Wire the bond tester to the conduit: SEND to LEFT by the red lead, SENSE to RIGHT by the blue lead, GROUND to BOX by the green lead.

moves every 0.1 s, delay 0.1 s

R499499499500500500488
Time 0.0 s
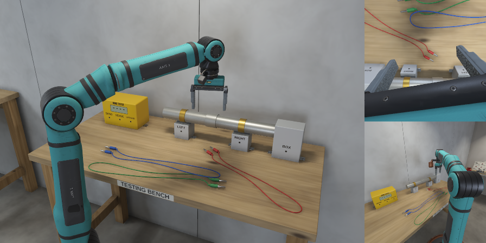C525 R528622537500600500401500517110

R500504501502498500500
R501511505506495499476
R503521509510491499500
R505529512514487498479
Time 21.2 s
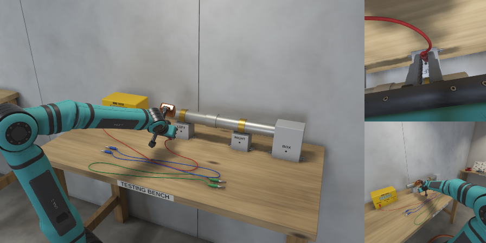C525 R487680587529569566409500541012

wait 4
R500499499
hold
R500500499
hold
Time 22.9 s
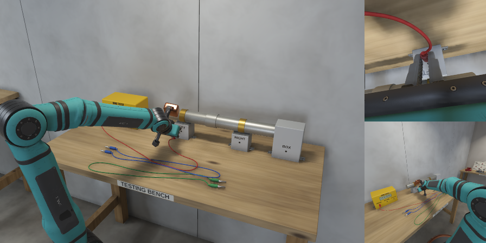C525 R493680592530569566409500542012

R505499512
R506499513
R506499514
R507498515
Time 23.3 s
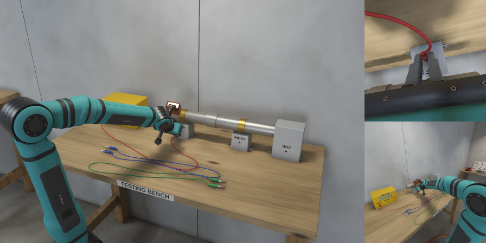C525 R495680596530569566409500541012

R507498515
R507499515
R507499515
R506499513
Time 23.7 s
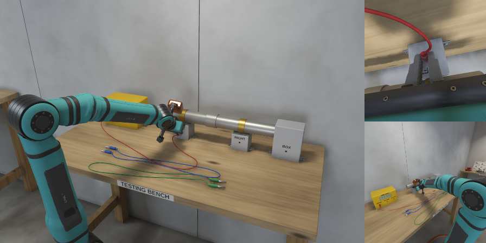C525 R497680600530569566409500541012

hold
hold
hold
R501499501
R500499498
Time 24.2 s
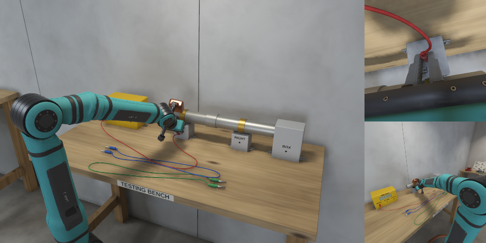C525 R497680602530570565409500541012

R499499497
hold
hold
hold
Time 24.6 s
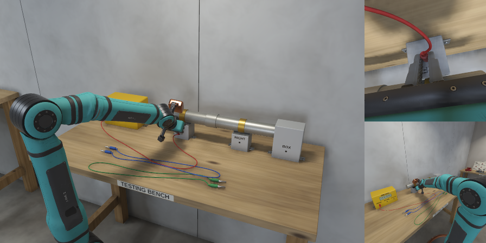C525 R497680602530569566409500541012

R499499498500500500517
hold
hold
hold
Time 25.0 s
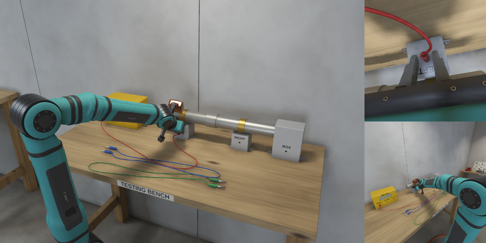C525 R497680601530568566409500541029

R498493496
R496482492500499500500
R490471486500496500500
R482463481500492500500
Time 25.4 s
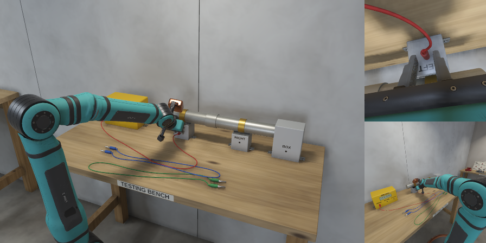C525 R496675599529569567408500539029

R475466480500487500500
R469474483500481500500
R465484487500477500500
R462491489500475500500
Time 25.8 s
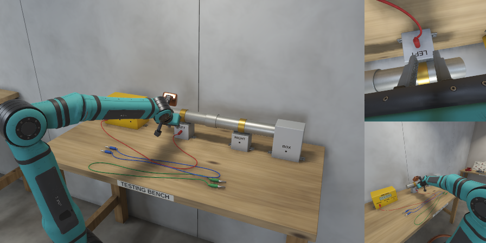C525 R486667593515569571402501520029

R461495489500474500500
R460497489500474501500
R459499489500474501500
R459500489500474501500
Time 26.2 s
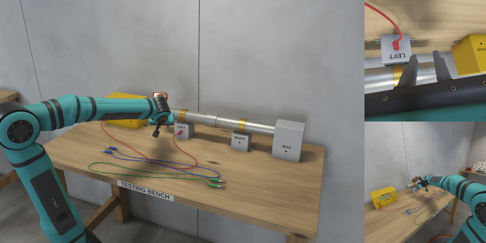C525 R475666590497569573400500495029

R459501489500474500500
R459502489500474500500
R459503489500474500500
R459504488499474501500
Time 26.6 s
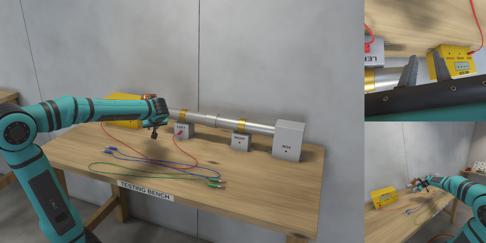C525 R462667587477569569406501467029

R459505488499474501500
R460506488499474501500
R460507489500474501500
R460507489500474500500
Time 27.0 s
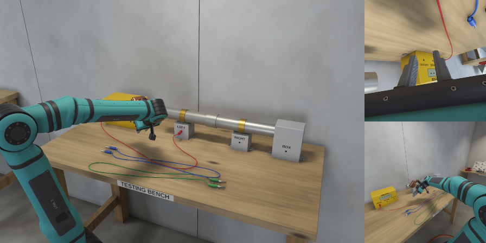C525 R449668583458569559419501442029

R460508488500474500500
R460508488499473500500
R462509488499474501500
R464509489499476501500
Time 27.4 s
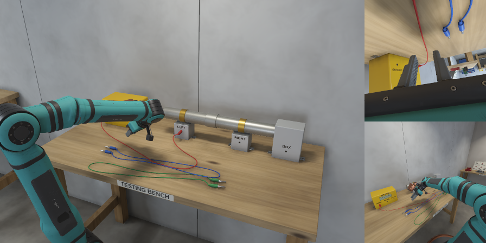C525 R436671580443569544439501421029

R469508490499479501500
R473507491500482500500
R481505493500487500500
hold
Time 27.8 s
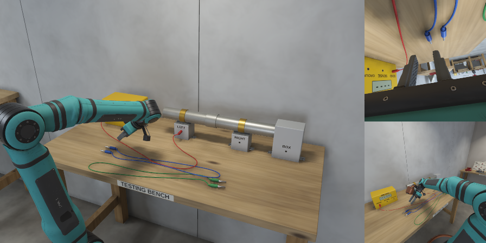C525 R427674577435569531457500410029

hold
hold
hold
R493507503500499500500
R486515505
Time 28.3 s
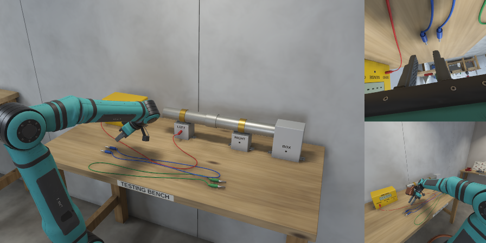C525 R426674577434569529459500409029

R479523508
R478525508500499500500
R481525507
R486523505500499500500
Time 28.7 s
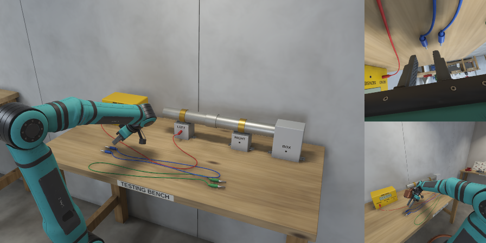C525 R420681579434569528461500408029

R491521503
R494518502
R497512500
hold
